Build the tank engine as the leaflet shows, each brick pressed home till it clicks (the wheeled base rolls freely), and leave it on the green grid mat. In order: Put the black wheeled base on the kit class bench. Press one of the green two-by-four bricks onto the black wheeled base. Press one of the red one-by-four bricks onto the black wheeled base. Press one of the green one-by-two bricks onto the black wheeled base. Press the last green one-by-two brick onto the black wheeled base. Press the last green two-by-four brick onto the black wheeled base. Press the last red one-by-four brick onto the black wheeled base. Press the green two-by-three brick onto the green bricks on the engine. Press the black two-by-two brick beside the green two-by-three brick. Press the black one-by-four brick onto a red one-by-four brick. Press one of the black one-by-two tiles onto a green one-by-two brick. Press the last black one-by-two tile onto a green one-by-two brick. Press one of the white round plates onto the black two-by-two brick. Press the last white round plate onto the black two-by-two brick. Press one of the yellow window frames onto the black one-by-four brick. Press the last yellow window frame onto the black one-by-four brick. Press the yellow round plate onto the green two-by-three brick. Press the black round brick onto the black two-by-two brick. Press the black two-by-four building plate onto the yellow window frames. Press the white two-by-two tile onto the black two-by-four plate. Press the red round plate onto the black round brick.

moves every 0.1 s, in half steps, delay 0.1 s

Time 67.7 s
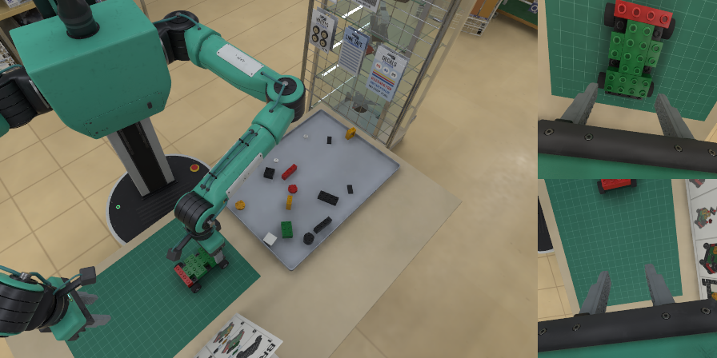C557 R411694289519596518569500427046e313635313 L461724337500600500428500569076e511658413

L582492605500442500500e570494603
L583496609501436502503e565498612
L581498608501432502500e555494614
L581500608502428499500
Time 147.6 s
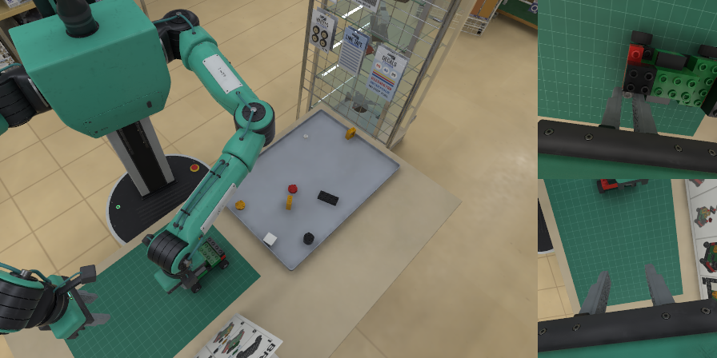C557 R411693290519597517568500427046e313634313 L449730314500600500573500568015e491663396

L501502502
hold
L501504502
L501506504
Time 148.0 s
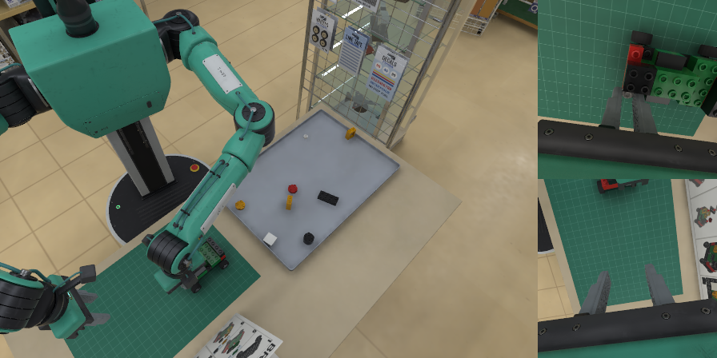C557 R411693290519597517568500427046e313633313 L449730314500600500573500568015e491663396

hold
hold
hold
hold
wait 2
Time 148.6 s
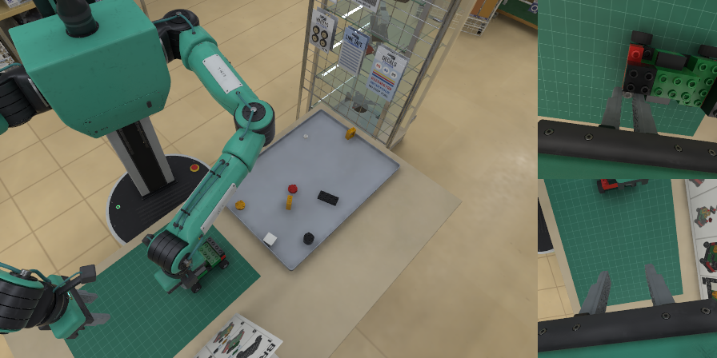C557 R411693290519597517568500427046e313634313 L449730314500600500573500568015e491663396

hold
hold
L501504502
L501500502
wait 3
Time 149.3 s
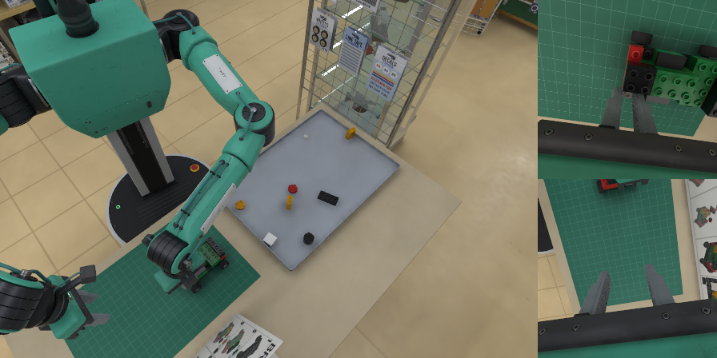C557 R411693290519597517568500427046e313634313 L449730314500600500573500568015e491663396

L501498502500500500510
L501498502500500500507
hold
hold
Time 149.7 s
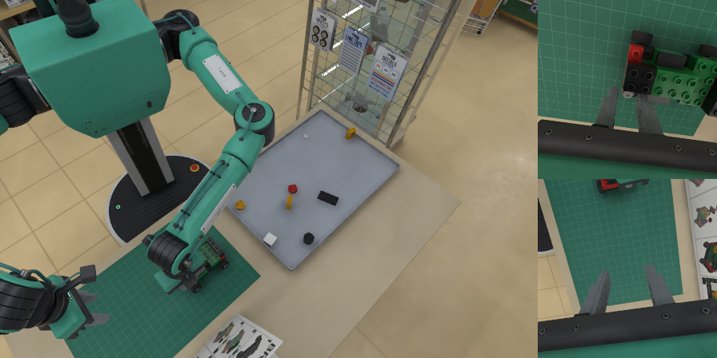C557 R411693290519597517568500427046e313634313 L449730314500600500573500568022e491663396

L500486504
L500468504
L501462504
L501468502
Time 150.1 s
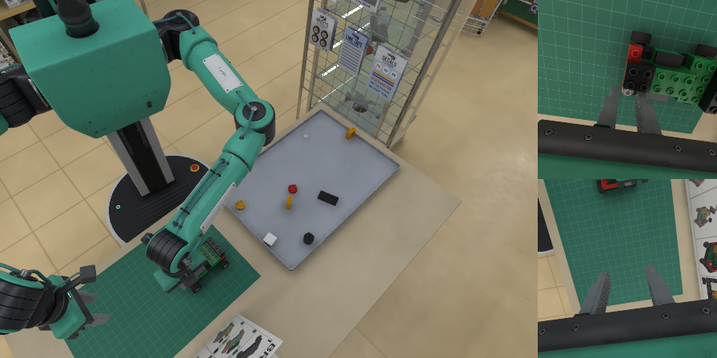C557 R411693290519597517568500427046e313633313 L449727314500600500573500568022e492662396

L501480502
hold
hold
L501498502500500500478
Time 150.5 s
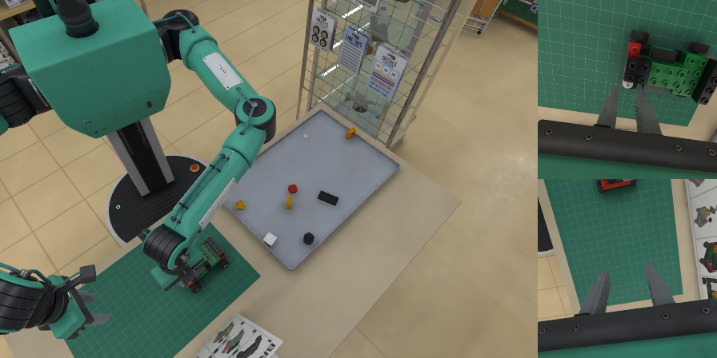C557 R411693290519597517568500427046e313633313 L449723314500600500573500568022e492660396

hold
hold
hold
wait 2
L500508504
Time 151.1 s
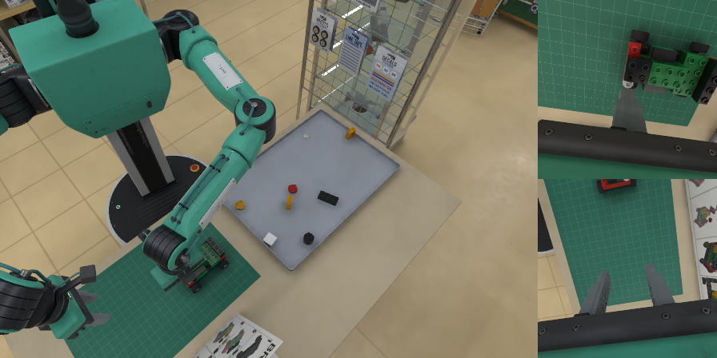C557 R411693290519597517568500427046e313633313 L449723314500600500573500568000e492660396

L500520504
L501522504
L501516502
L501510502
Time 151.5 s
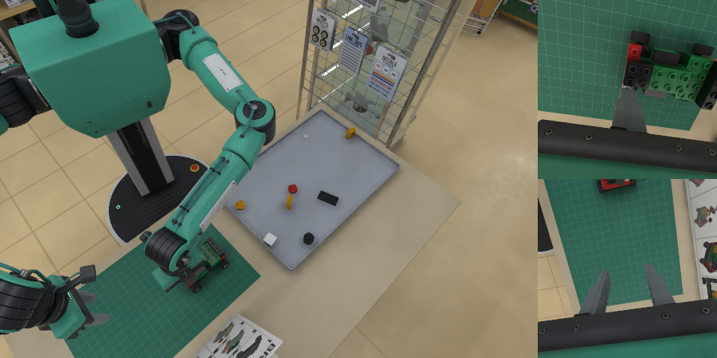C557 R411693290519597517568500427046e313633313 L449726314500600500573500568000e492662396

L501508502
L501506502
hold
hold
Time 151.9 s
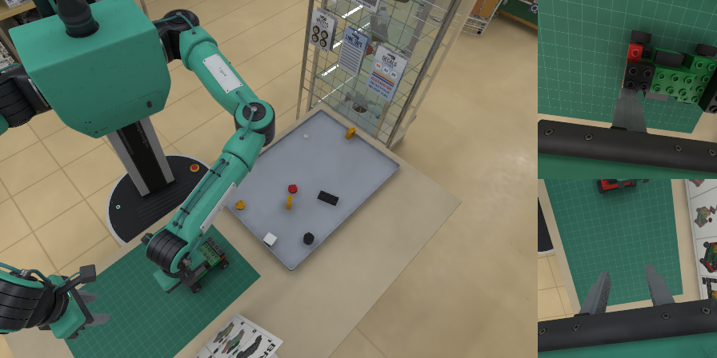C557 R411693290519597517568500427046e313633313 L449728314500600500573500568000e491663396

hold
L501500504
L501498504
L501492502
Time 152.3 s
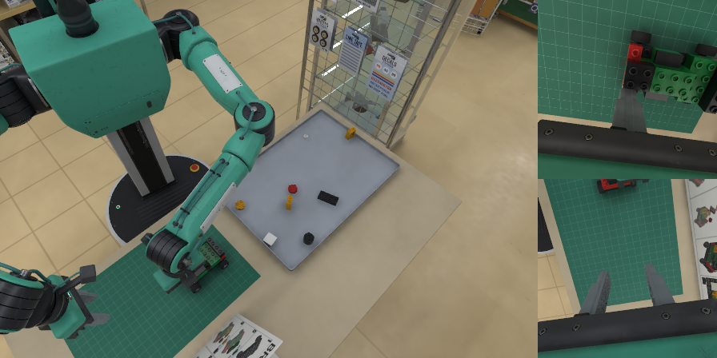C557 R411693290519597517568500427046e313634313 L449728314500600500573500568000e491663396

L499486503
hold
hold
hold
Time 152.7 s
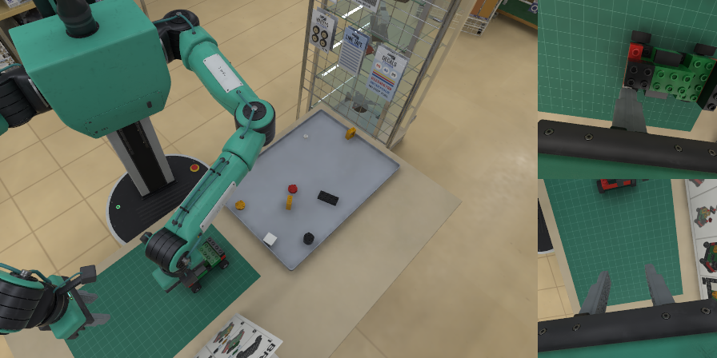C557 R411693290519597517568500427046e313633313 L449727314500600500573500568000e492662396

hold
L501496502
L501488504
L503480507e503488503
L518468529500498500500e526478518
L535462557499496498500e555478541
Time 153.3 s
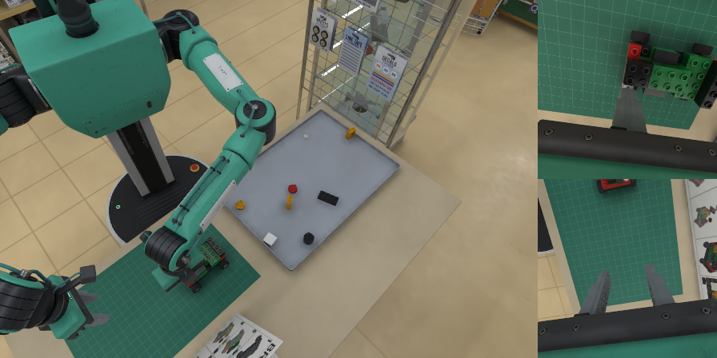C557 R411693290519597517568500427046e313633313 L449725314500600500573500568000e492661396

L553470587500492500500e579484564
L567484605500488500500e590490583
L572494614500486500500e589496596
L570496614501486502530e579496598
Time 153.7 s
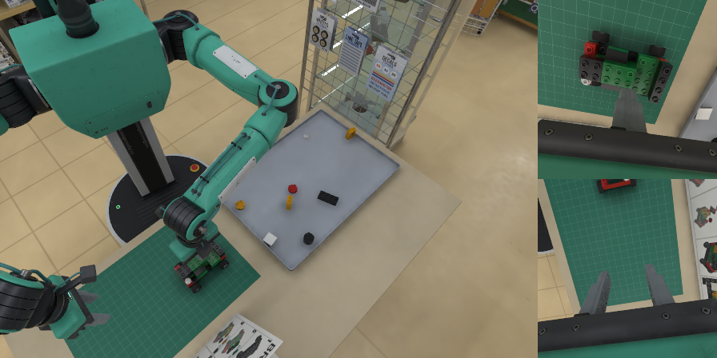C557 R411693290519597517568500427046e313634313 L460719331501600500569500572000e508657410

L571498616503486501500
L571498616502484499500
L571498616500482500500
L573500615501482502500
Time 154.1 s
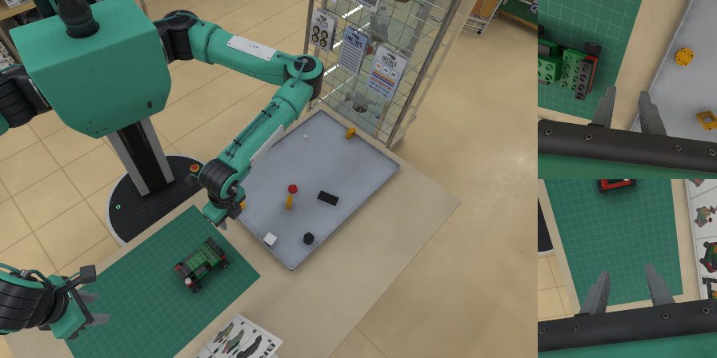C557 R411693290519597517568500427046e313634313 L475718356500600499561500580030e525656434

L573500615503484501500e540500626
L570502614502484499500e530496628
L570504614502482499500e521500631
L570504614502482499500e512504635
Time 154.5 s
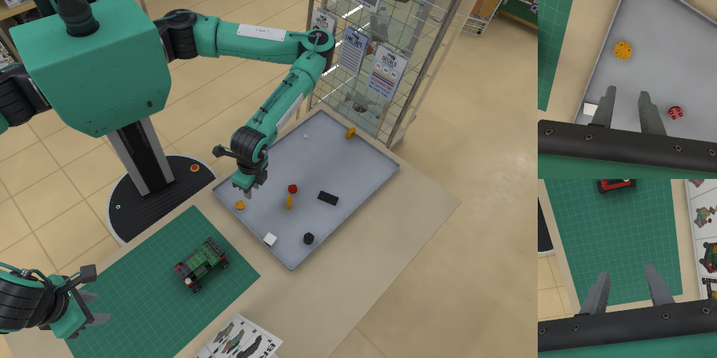C557 R411693290519597517568500427046e313633313 L490719381500600499550501587030e534656463

L572504614502484499500e500502637
L570506614502484499500e489502637
L570506614500484500500e478504637
L570506612500484500500
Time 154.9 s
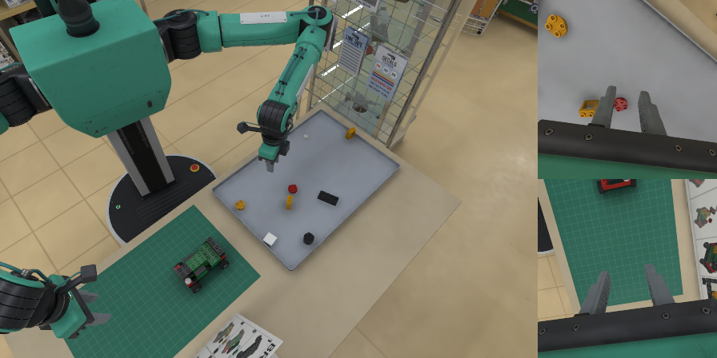C557 R411693290519597517568500427046e313634313 L506720406500600500538500592030e535656494

L570510612502484499500
L570512612502486499500
L569514611500486500500
L565518606500488500500
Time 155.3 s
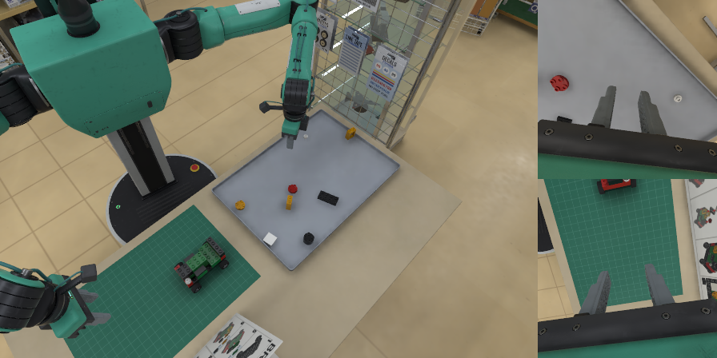C557 R411693290519597517568500427046e313634313 L522722431500600500527500596030e525658523

L552522589502492499500
L538524565502494499500
L523520536
L508514516
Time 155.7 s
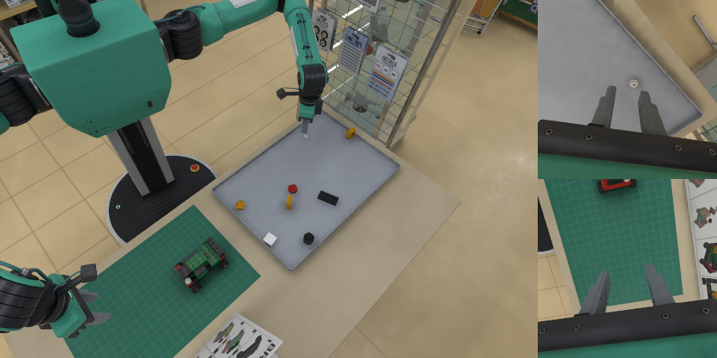C557 R411693290519597517568500426046e313634313 L533727450500600500520500598030e515657540

hold
L498500501
hold
hold
hold
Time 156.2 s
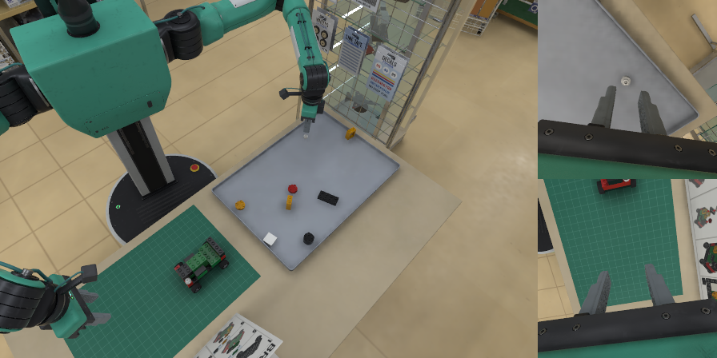C557 R412693290519597517568500427046e313634313 L535730452500600500520500598030e514657541

hold
L496498500
L495498498
hold
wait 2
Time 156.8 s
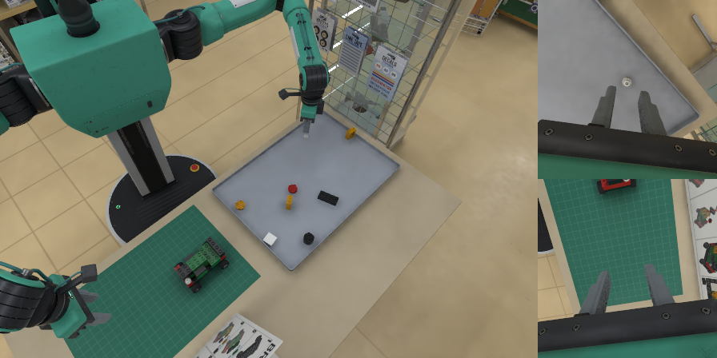C557 R412693290519597517568500427046e313634313 L534730452500600500520500598030e514657541

L496514501
L496532500
L496546500
L498548501
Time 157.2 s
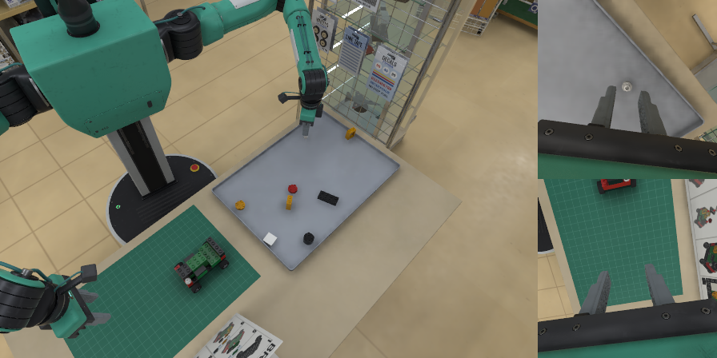C557 R411693290519597517568500427046e313634313 L534735452500600500520500598030e515657540

L498536501
L498518501500500500470
L498506501
hold
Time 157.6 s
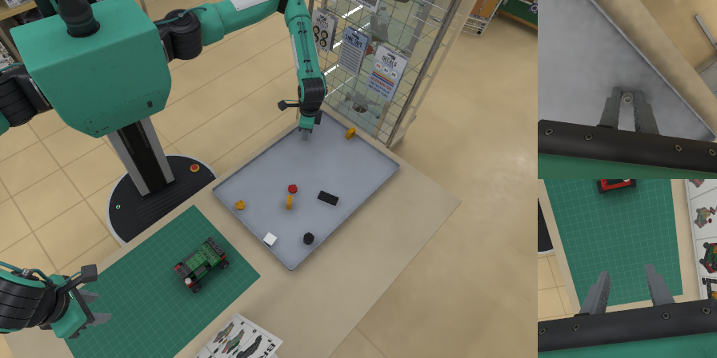C557 R412693290519597517568500427046e313634313 L534742452500600500520500598015e517658538

hold
L498498501
L498494501
L496486500
L487458488499502498500
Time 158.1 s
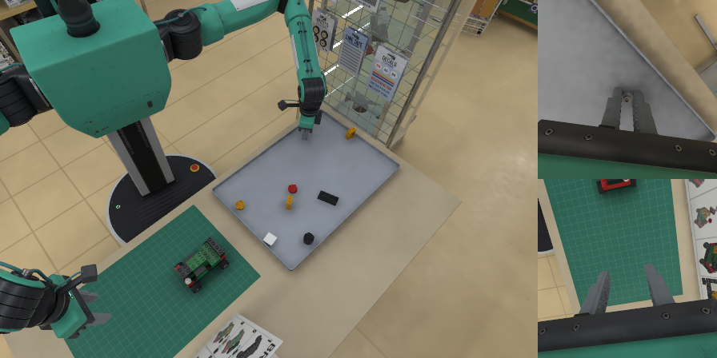C557 R412693290519597517568500427046e313634313 L534741451500600500520500598015e517658538

L476432471499504498500
L454432443500508500500
L435444416501512502500
L423456401501512502500e557502405
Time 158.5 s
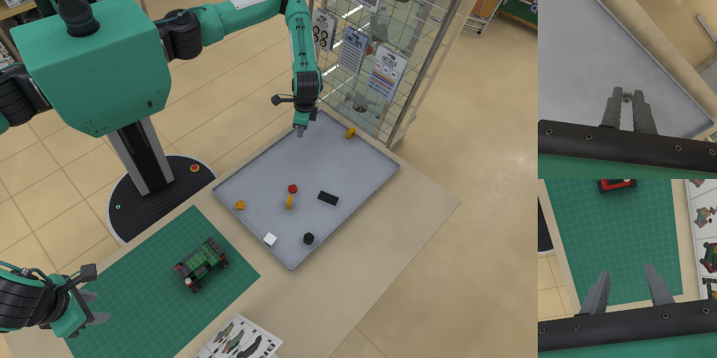C557 R411693290519597517568500426046e313634313 L527728442500600500524500597015e518658535

L421466398500514500500e556496390
L420474398500514500500e553494378
L418478399500516500500e545496369
L419480396498516501500e534496362
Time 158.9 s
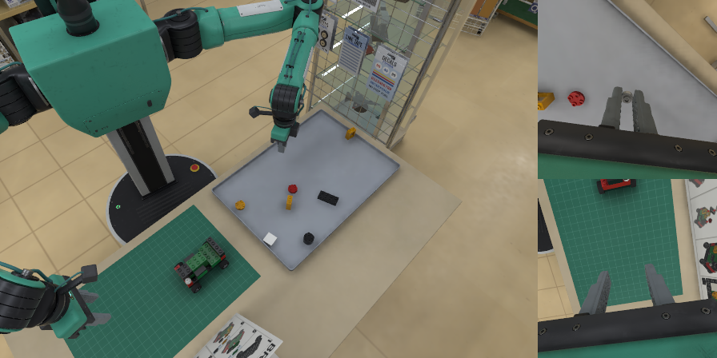C557 R412693290519597517568500427046e313633313 L510722419500600501534499594015e530657512

L418484395498516501500e524492358
L419486396498516501500e514494353
Re504498500 L419488396500518500500e501496354
L419490396500518500500e490496354
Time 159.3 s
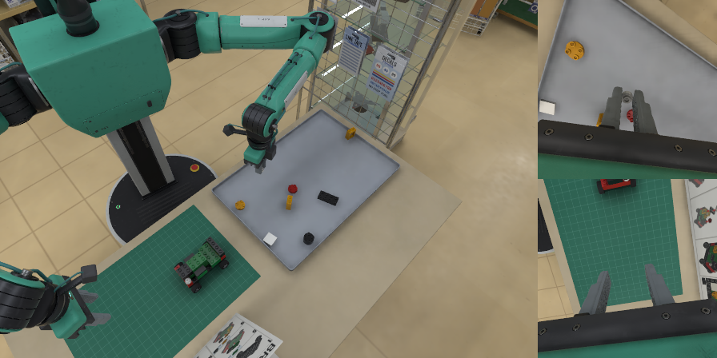C557 R411693290519597517568500427046e313633313 L492718396500600500546500589015e536656481

L419492396498516501500e480500360
Re506504498 L419492396498516501500e470498363
L420496398498518501500e457500367
L419498396498516501500e449502374
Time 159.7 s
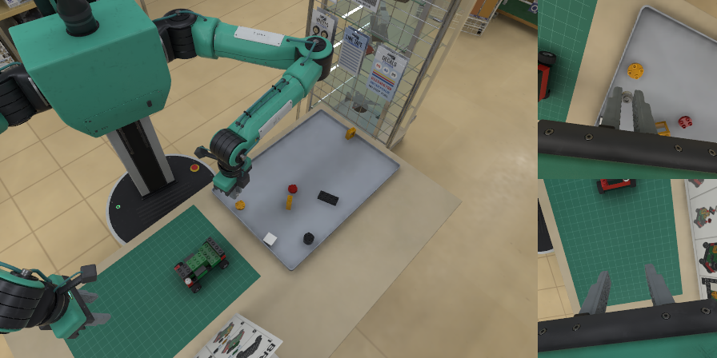C557 R411694290519597517568500427046e313633313 L475718373500600501557499582015e531655449

L419498396498516501500
L420500398498516501500
L421502398498514501500
L425506401497512499500e421508402
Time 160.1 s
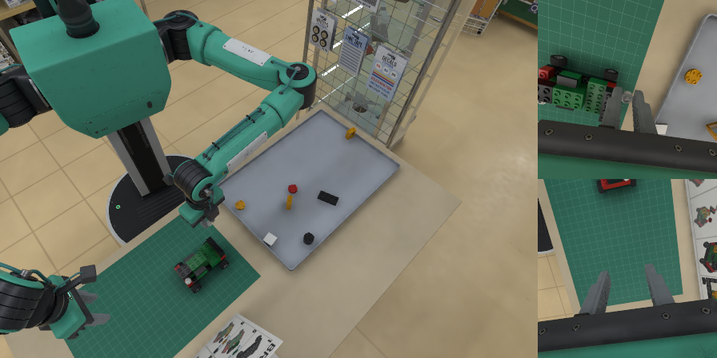C557 R411693290519597517568500427046e313633313 L457718349500600501567499574015e518655422

L430508407497510499500e418506412
L442510424498508501500e428508431
L456512442498506501500
L471512460496504501500
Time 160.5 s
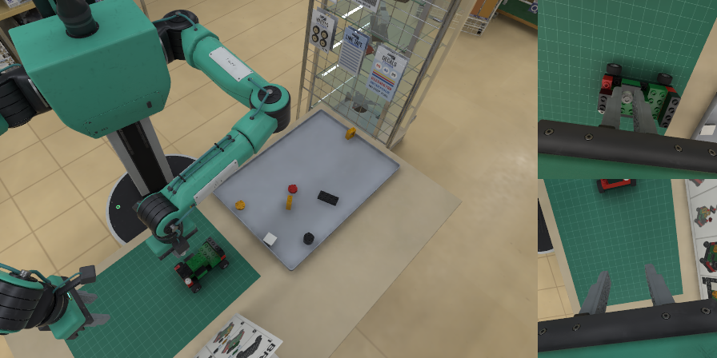C557 R411693290519597517568500427046e313633313 L442720330500600501572499569015e501657403

L481512473498502501500
L493512488
L499510498
hold
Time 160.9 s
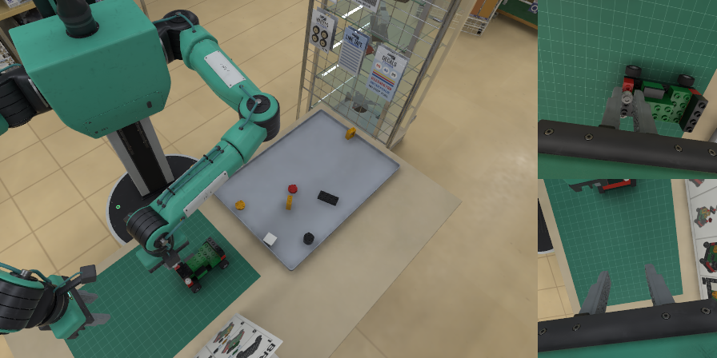C557 R411693290519597517568500427046e313633313 L439723324500600500573499568015e494659398

hold
hold
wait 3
L502498506
L504498505
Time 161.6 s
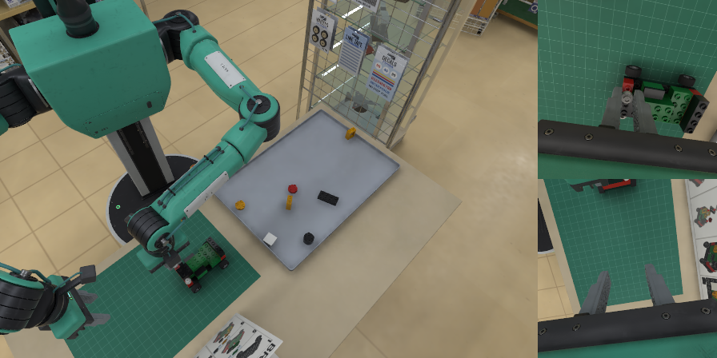C557 R411693290519597517568500427046e313633313 L439723324500600500573500568015e494659398

hold
hold
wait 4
L499502503
L499510503
